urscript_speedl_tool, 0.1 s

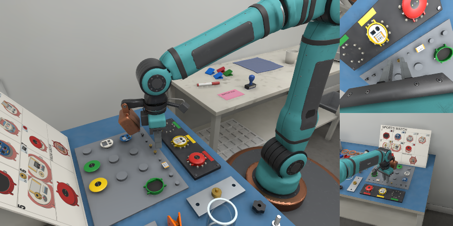R -52 450 548, 0 100 0, 13 0 -99, 20. Camera 1302, -2 53 85, 100 3 0

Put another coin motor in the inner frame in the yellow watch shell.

speedl(in_tool([-0.023, 0.004, 0.023, 0.01, 0.01, -0.53]), a=5)
rq_move(209)
